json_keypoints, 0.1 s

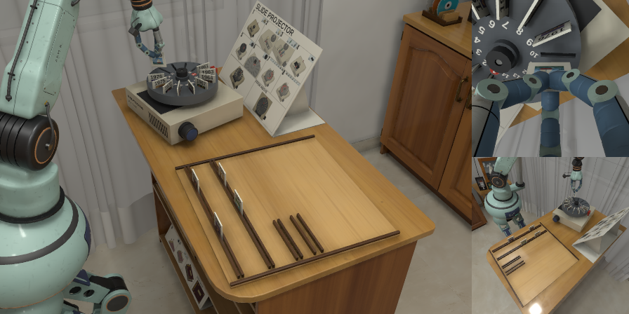R 386 410 212, 14 -2 -99, -34 94 -7, 0, tips 0 -8 146, 6 2 146, -9 5 146. Base. Camera 9 -994 918, 33 72 -61, 91 -42 0
{"arm": {"points": [368.6, 412.1, 330.9, 389.1, 400.2, 212.8, 382.1, 419.3, 211.4], "thumb": [0.0, -8.1, 145.5], "index": [6.1, 2.3, 145.6], "middle": [-8.7, 4.9, 146.2]}, "base": [0.0, 0.0, 0.000]}

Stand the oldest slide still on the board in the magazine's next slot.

{"arm": {"points": [368.1, 420.5, 311.8, 389.1, 409.7, 193.8, 382.2, 428.4, 192.5], "thumb": [0.0, 0.7, 141.1], "index": [-6.8, -3.3, 137.3], "middle": [5.5, -3.6, 137.7]}}
